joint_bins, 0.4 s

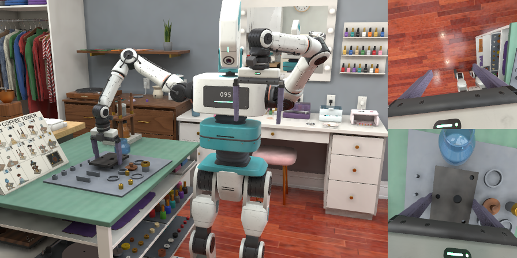R joints 5 122 -59 108 117 -45 169, 183 -582 38, -15 1 -99, 6 100 0, 122. L joints 138 25 -123 72 -47 97 -144, 497 195 375, 0 0 -100, 0 -100 0, 128. Torso joints 391. Base. Camera 1695 383 654, -92 -31 -25, -32 95 0

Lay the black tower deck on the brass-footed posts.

133 135 128 131 133 123 125 225 128 129 128 129 128 128 128 255 128 128 128 128
